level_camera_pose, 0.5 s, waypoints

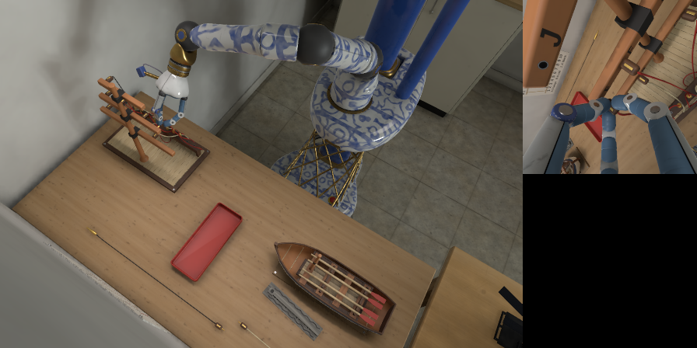R -239 882 635, -36 78 -51, 44 62 65, 6, tips 0 -8 145, 11 5 146, -12 5 145. Base. Camera 1152, 5 88 47, 100 -6 0
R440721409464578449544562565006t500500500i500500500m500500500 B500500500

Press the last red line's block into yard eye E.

R440721408466577446546564562000t499505498i480494489m522494487
